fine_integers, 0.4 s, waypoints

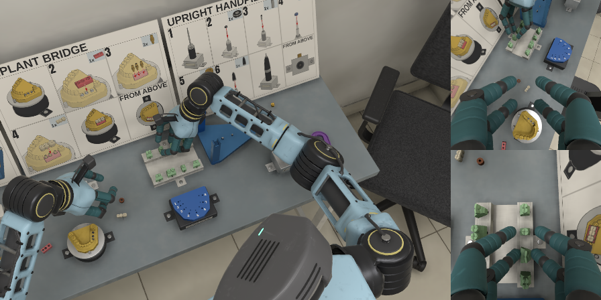R 590 -8 841, 0 45 -89, 100 0 1, 23, tips 19 -20 131, 19 20 131, -19 15 132, -19 -15 132. L 456 189 996, 24 -52 -82, -90 -43 0, 24, tips 19 20 131, 19 -20 131, -19 -20 131, -19 20 131. Base. Camera -30 177 2032, 41 -23 -88, -40 -92 6
58971,-770,84067,-19571,-19654,-4744,2343,1857,-2011,13096,1857,1952,13097,-1857,1452,13235,-1857,-1466,13235,45608,18853,99582,23009,-14612,7226,2402,1857,2026,13117,1857,-1996,13121,-1857,-1996,13121,-1857,1996,13121,0,0,0

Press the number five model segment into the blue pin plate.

58909,-773,85634,-19572,-19653,-4739,2359,1857,-2016,13093,1857,1985,13106,-1857,852,13135,-1857,-866,13135,45614,18874,99576,23013,-14616,7225,2419,1857,2027,13154,1857,-2033,13130,-1857,-2033,13130,-1857,2033,13131,-2,-8,0
